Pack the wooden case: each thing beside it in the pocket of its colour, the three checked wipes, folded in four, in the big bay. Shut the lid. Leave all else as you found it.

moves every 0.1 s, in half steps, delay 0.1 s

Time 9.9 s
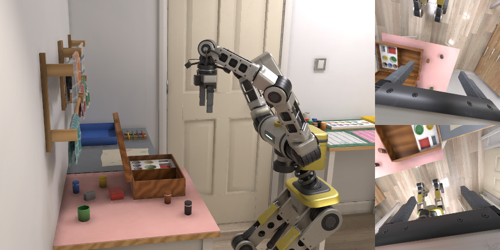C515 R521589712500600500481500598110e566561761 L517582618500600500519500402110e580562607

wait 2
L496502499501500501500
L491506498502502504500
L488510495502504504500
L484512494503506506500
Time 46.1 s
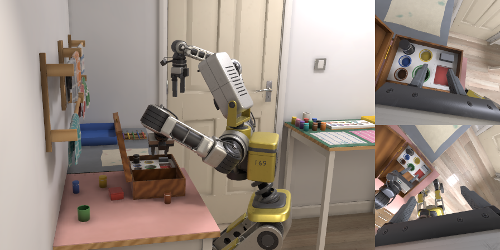C515 R489589724500600500526500597110e552561748 L467653690487581557598500522047e474588587

L482492410504498501500
L486494409504500501500
L490496407504498501500e544536402
L494500408504498501500e552538404
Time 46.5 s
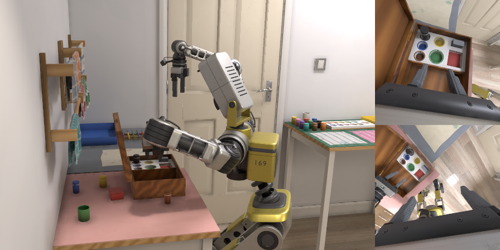C515 R489589724500600500526500597110e552561748 L463651670485579560597501523047e481596564

L500504408503498500500
L501506407503498500500
L503506405503496500500
L503508405501496501500
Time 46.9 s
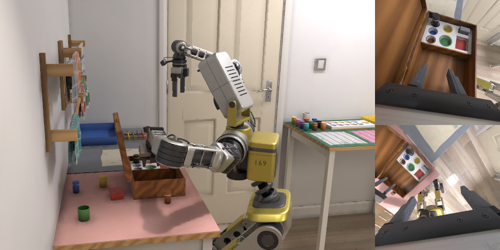C515 R489589724500600500526500597110e552561748 L463652650484576562597500525047e496609544

L500508408501496501500
L493508413504496501500
L484510420504494501500
L464514432504488501500
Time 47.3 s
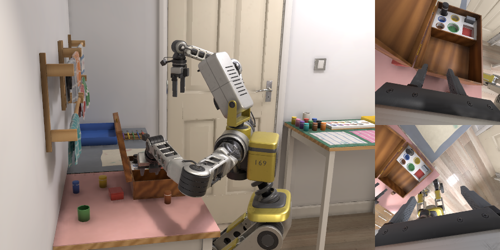C515 R489589724500600500526500597110e552561748 L463654630481574564596501528047e513625534

L447518446504484501500
L430522458506480503500
L419524467506478503500
L411524476507478504500
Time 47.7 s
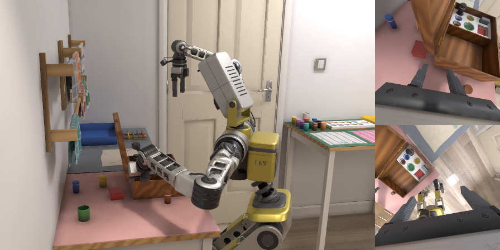C515 R489589724500600500526500597110e552561748 L450658619472571565592500540047e516627533

L409524484507478504500
L411524497504478504500
L413522510504480504500
L415520525504482504500
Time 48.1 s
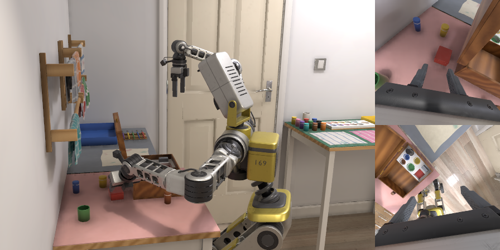C515 R489589724500600500526500597110e552561748 L430663617460567562584500554047e506622537

L417520535503484503500
L420518543503486503500
L423516546503488503500
L426514546501492501500
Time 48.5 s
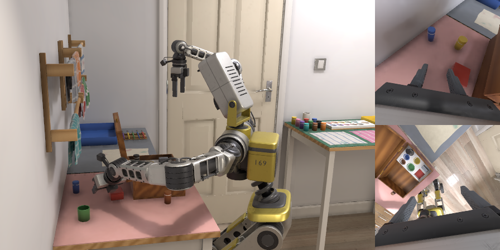C515 R489589724500600500526500597110e552561748 L412668625452565559578501563047e490617547

L428510546501494501500
L435508544
L441508541
L449506538
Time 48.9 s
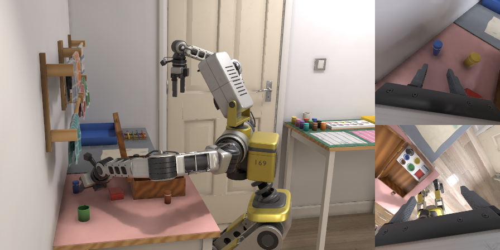C515 R489589724500600500526500597110e552561748 L397670634450564558576500565047e478617559

L458504534
L467504530
L473502527
L478502524
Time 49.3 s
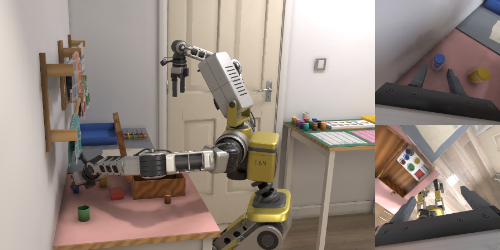C515 R489589724500600500526500597110e552561748 L389671641450564558576500565047e472619568

L482502519
L487504515
L491502510
L495500506
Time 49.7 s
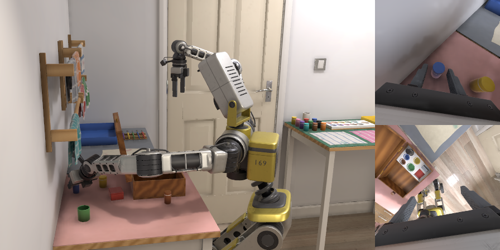C515 R489589724500600500526500597110e552561748 L385672645450564558576501565047e470620572

L497498503
hold
hold
L500500500
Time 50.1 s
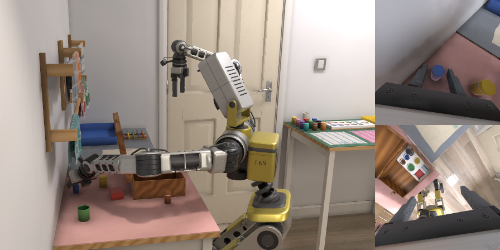C515 R489589724500600500526500597110e552561748 L385672646449564558576501565047e469620572

hold
L500500500500500500496
hold
L500500500500500500496
hold
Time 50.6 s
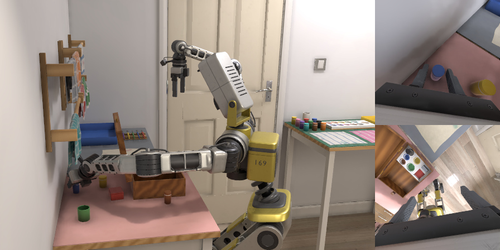C515 R489589724500600500526500597110e552561748 L385672646449564558576501565039e469620572

L500500500500500500496
hold
L500500500500500500496
hold
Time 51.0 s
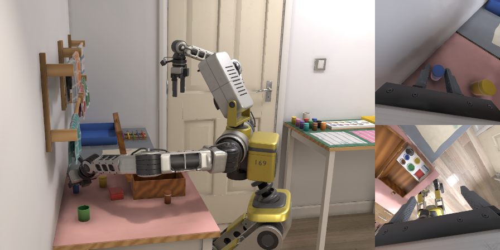C515 R489589724500600500526500597110e552561748 L385672646449564558576501565031e469620572

L500500500500500500496
hold
L500500500500500500496
hold
L500500500500500500496
L500500500500500500505
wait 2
L504498496
L508494491e507488490
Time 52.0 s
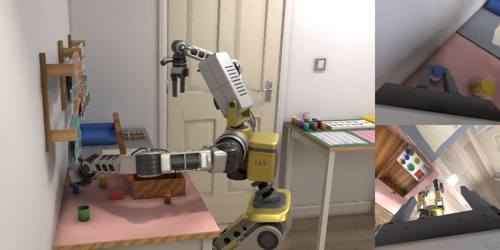C515 R489589724500600500526500597110e552561748 L385672646450564558576501565027e470620572

L515488487
L523488481
L534488472
L546490464
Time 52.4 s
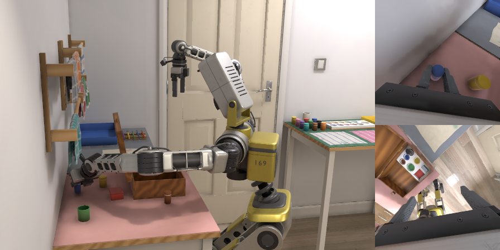C515 R489589724500600500526500597110e552561748 L389670642449564558576501566027e473617566

L555492458
L559494453
L563494452
L567492453501504499500
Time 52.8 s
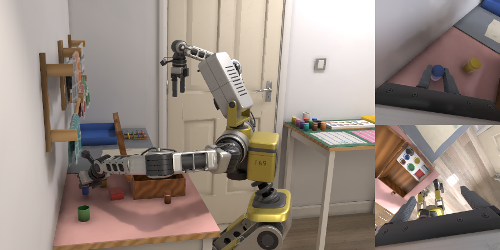C515 R489589724500600500526500597110e552561748 L401668632449564558575501566027e484615553

L570486453501506499500
L574480454500508500500
L576474458500510500500
L579470461499514499500
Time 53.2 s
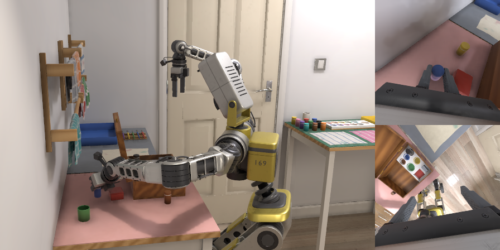C515 R489589724500600500526500597110e552561748 L417664622452564560578500562027e499620540

L581468468499516499500
L583468478501518499500
L585468493501520499500
L587468506500522500500
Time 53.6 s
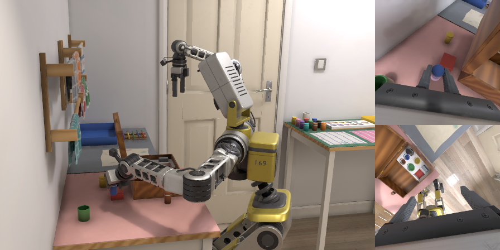C515 R489589724500600500526500597110e552561748 L435658615459564565585500553027e514626534

L589468519499524499500e538526494
L586470527499526499500
L575472536500524500500
L564476545501518499500
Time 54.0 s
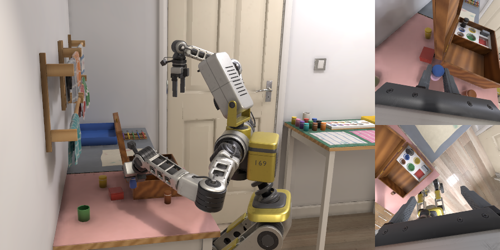C515 R489589724500600500526500597110e552561748 L453651620471564571593500538027e521630532

L544482559501512499500
L523488573
L505492583
L496496588500498500500
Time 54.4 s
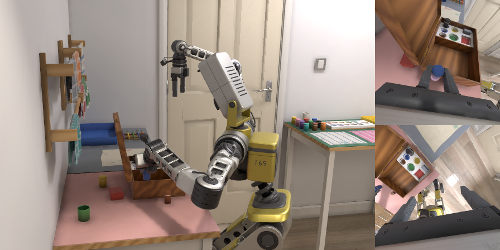C515 R489589724500600500526500597110e552561748 L461647634477564573595500531027e511623535

L489498593500494500500
L486498593501494501500e415434555
L483498593501492501500
L479498592500490500500
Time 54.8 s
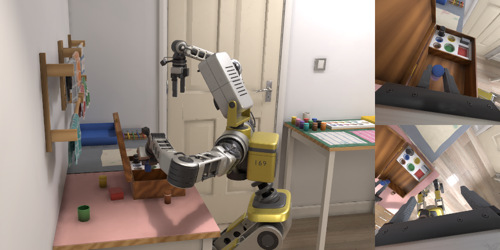C515 R489589724500600500526500597110e552561748 L459647654474564572594500534027e492609547

L472500590500488500500
L466502588501484501500
L461502587501480501500
L458504581501478501500e448478596
